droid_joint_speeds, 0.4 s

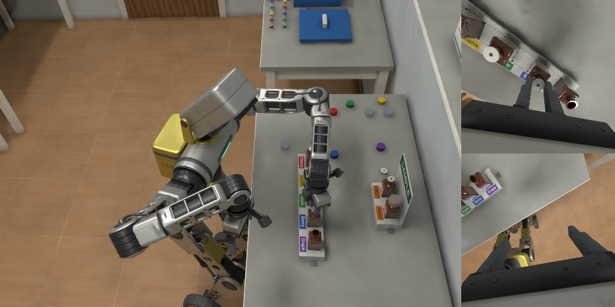R joints 1 122 34 118 -45 101 -138, 281 -290 326, 0 0 -100, 0 -100 0, 110. L joints 98 13 -93 90 -83 88 -63, 427 -7 120, 0 0 -100, 65 -76 0, 23. Torso joints 394. Base. Camera 588 -893 1469, -30 58 -76, 92 37 -8

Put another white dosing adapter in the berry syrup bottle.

[0.00, 0.00, 0.00, 0.00, 0.00, 0.00, 0.00, 0.00, 0.00, 0.00, 0.00, 0.00, 0.00, 0.00, 0.00, 0.66, 0.000, 0.000, 0.000, 0.000]
